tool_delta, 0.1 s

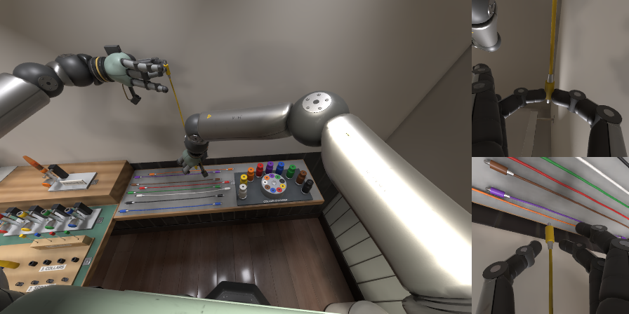R -182 534 472, -27 88 39, -81 1 -58, 23, tips 0 -21 145, 23 41 147, 0 19 147, -23 41 147. L -188 149 478, 100 0 10, -10 0 100, 5, tips 0 10 130, 23 -84 143, 0 -13 131, -23 -78 145. Base. Camera 1513, 0 72 69, 100 0 0

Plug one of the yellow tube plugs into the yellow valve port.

R500500500500500500501t500499500i500500500m500501500r500500500 L500500500500500500495t500490493i500496498m500514492r500500500 B500500500
